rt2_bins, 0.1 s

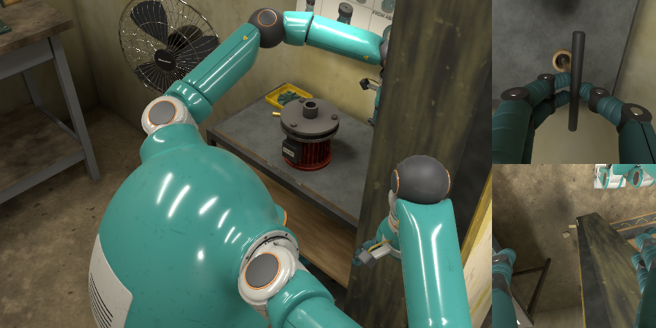R 182 -344 301, 0 0 -100, 0 100 0, 126, tips 0 -75 146, 12 74 147, -12 74 147. L 604 90 169, 16 5 -99, 95 25 17, 6, tips 0 13 145, 12 -10 147, -12 -10 147. Base. Camera -272 -660 1024, 38 64 -66, 85 -53 -3

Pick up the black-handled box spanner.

0 128 128 128 128 128 128 0 128 128 128 128 128 128 128 128 128 128 128 132 128 128 128 255 128 128 128 128 128 128 128 128 128 128 128 128
